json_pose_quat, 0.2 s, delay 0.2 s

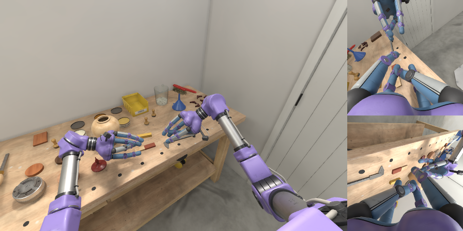R 626 -264 130, 19 73 -65, 47 52 71, 0, tips 0 28 160, 32 5 190, -1 36 190, -33 4 190. L 644 -88 115, -16 -92 -35, -95 4 32, 0, tips 0 -28 160, 32 -5 189, -1 -36 190, -32 -4 189. Camera 100 -36 667, 74 -34 -58, -41 -91 0
{"right": {"position": [0.626, -0.264, 0.130], "rotation": [0.018, -0.261, -0.871, -0.416], "gripper": 0.000, "thumb": [0.000, 0.028, 0.160], "index": [0.032, 0.005, 0.190], "middle": [-0.001, 0.036, 0.190], "ring": [-0.033, 0.004, 0.190]}, "left": {"position": [0.644, -0.088, 0.115], "rotation": [0.493, 0.630, -0.528, 0.285], "gripper": 0.000, "thumb": [0.000, -0.028, 0.160], "index": [0.032, -0.005, 0.189], "middle": [-0.001, -0.036, 0.190], "ring": [-0.032, -0.004, 0.189]}}

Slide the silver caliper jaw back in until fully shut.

{"right": {"position": [0.611, -0.273, 0.149], "rotation": [0.023, -0.259, -0.870, -0.419], "thumb": [0.000, 0.029, 0.159], "middle": [-0.001, 0.034, 0.189], "ring": [-0.033, 0.003, 0.190]}, "left": {"thumb": [0.000, -0.029, 0.159], "index": [0.032, -0.006, 0.189], "middle": [-0.001, -0.034, 0.190], "ring": [-0.032, -0.004, 0.190]}}
